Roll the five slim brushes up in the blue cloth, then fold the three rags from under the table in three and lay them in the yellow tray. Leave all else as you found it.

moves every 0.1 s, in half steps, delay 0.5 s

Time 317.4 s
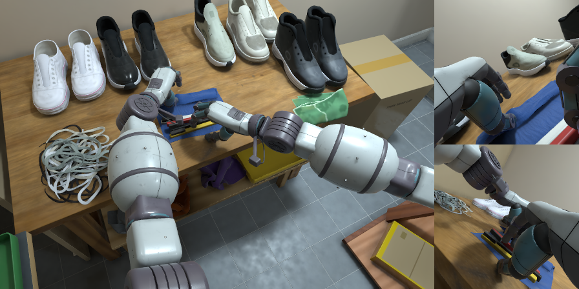C556 R493669380447581525435442550036t521530653i530585654m506586654e639634300 L469668416517585551492552415034t521469653i530415654m506414654e481620259

Lt500501500
hold
R501504498t501488501i500504500m500504500 L500498500t501497500i500502500m500503500
R504490499t501483501i500508500m500507500 L501492498t501495500i500504500m500505500
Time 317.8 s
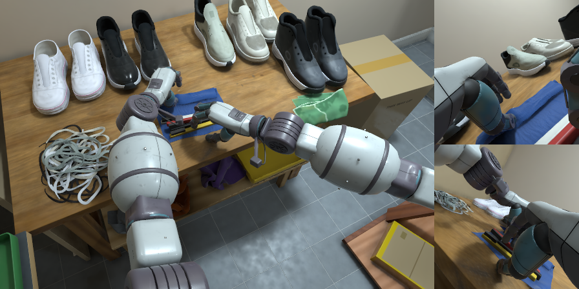C556 R494669380447581525435442550036t521530653i530585654m506586654e640635299 L469668416517584551492553415034t521469653i530415654m506414654e482620259

R507474504t501482501m500507500 L505484494t501495500i500504500m500505500
R515458514t500486500 L507474489t500496500i500504500m500504500e481508479
R522452525t499501499 L508472485t500497500i500502500m500501500
R530460537t499509499 L512476484t500501500i501500500m500501500
R534470544t499510499 L512484486498496499500t500499500i500501500
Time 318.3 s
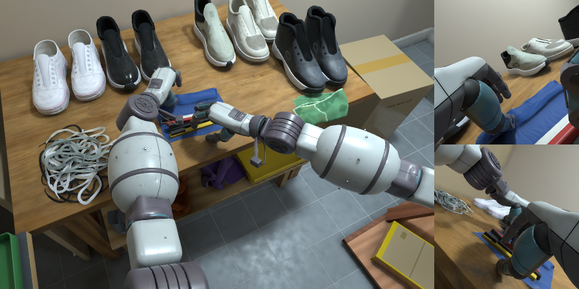C556 R494669380447581525435442550040t522527653i530587654m506588654e640635299 L469668416517584551492553415032t521468653i530416654m506416655e481621258

R538476549 L508492493496492499500
R537480547t500503500 L505500496494490500500t500499500
R537480547 L504502499492490500500
R533482548499500498500 L502500499492488502500
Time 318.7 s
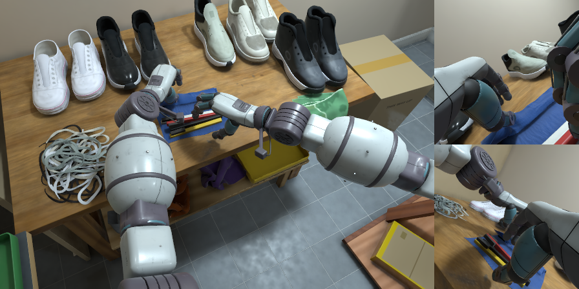C556 R497661382447581525435442550061t522512654i530593654m506593654e643632302 L470663414516585551492553415023t521464653i530420654m506420655e478622255

R528488546496500495500 L502500499494488502500
R520494540491500490500e510442549 L501504498494488502500
R514498533487502485500e500442550 L501504498494490502500
R509500531486502481500e490446545 L503504497494488502500
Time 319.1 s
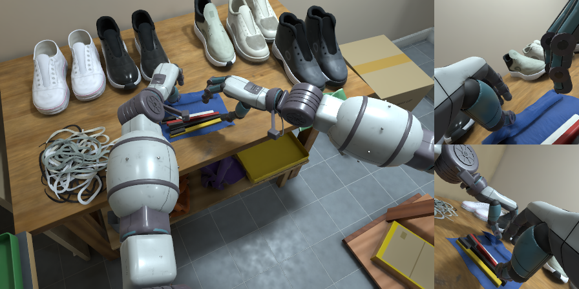C556 R504655392447581525435442550051t521522653i530593654m506594654e650624310 L472661412514586549496550414022t522463653i530421654m506421654e478624251

R506502527484502482500 L501504498492488500500
R507502529484502482500 L501504498492488500500
R507506529484502482500 L502502499494488502500
R505506530486502481500 L503506497492488502500e518506503
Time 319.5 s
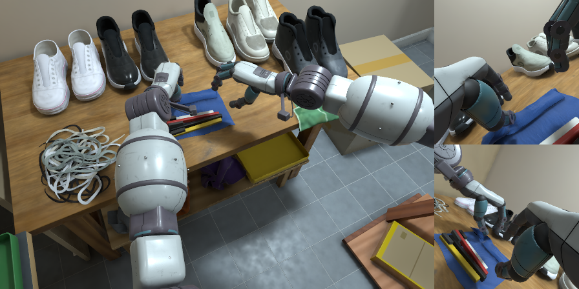C556 R511652402451584522433448552050t522523653i530593654m506594654e654610322 L472661412509589545504545411022t522463653i530421654m506421654e483627251

R505506530486502481500 L501504498492488502500
R505504530484502480500 L502502499494490502500e506500505
R507506531484502480500 L504504499494490502500e503500503
R506506527487502483500 L499502498494490502500e499498504
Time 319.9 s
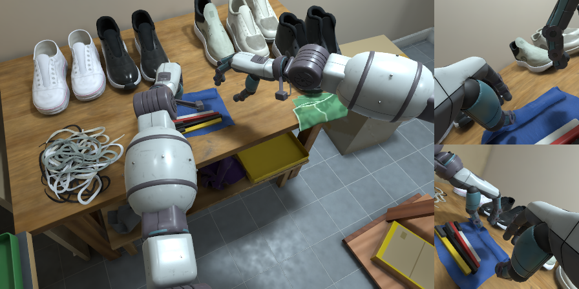C556 R513653407462591514428461558050t522523653i530593654m506594654e651603328 L472661411506591542511541410022t522463653i530421654m506421654e487628252

R504504522490502486500 L502502499494492502500e499496502
R504502513493500492500 L499502498496494501500
hold
hold
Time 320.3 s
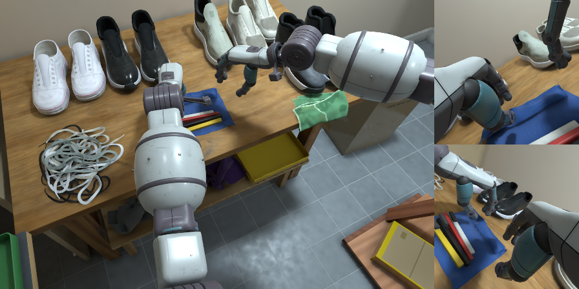C556 R515655413474597503425478563050t522523653i530593654m506594654e644596334 L473663411501593538518537409022t522463653i530421654m506421654e490629253

hold
hold
hold
L504498493494500500500t500501500i500499500m500499500e485494498
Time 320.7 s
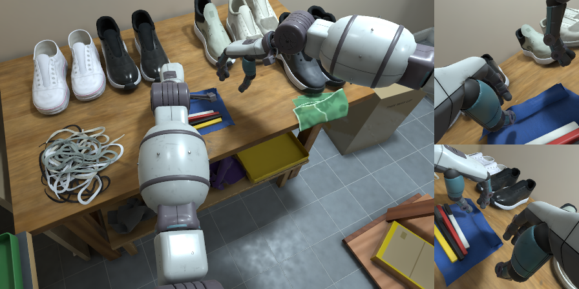C556 R516655417483599495424491564050t522523653i530593654m506594654e637592337 L472663410498594535523534409022t522463653i530421654m506421654e490628254

L509492483485498498500t500505500i500495500m500495500e477490499
L512486471479496498500t500508500i500492500m500492500e469484501
L516484464474496497500t500511500i500490500m500490500e461480501
L517484459470496497500t500511500i500490500m500490500e458474506
